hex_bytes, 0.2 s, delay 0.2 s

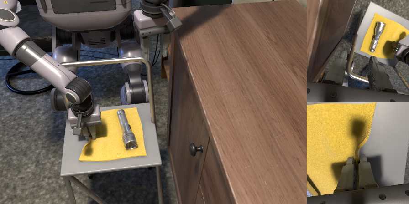R -217 770 599, 1 100 0, -98 1 -18, 11. L 2 463 645, 0 100 0, -94 0 -34, 42. Camera 1277, 0 71 70, 100 0 0

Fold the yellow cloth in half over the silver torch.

8017FC7FF8117FA801F668008008008008008008DD
